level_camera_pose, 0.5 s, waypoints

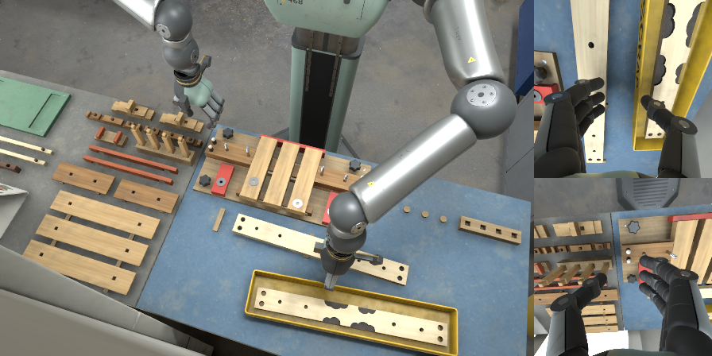R -199 880 624, 1 100 1, 96 -1 -29, 47, tips 0 -33 144, 23 32 147, 0 32 146, -23 32 147. L 130 994 244, -1 100 -4, -27 -4 -96, 53, tips 0 36 145, 23 -35 146, 0 -35 147, -23 -35 147. Base. Camera 1064, -3 90 44, 100 3 0
R450720406501600501596499471047t500500500i500500500m500500500r500500500 L533748311499600496473496404053t500500500i500500500m500500500r500500500 B500500500

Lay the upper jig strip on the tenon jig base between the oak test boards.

L526749326500600500469500405053r500500499
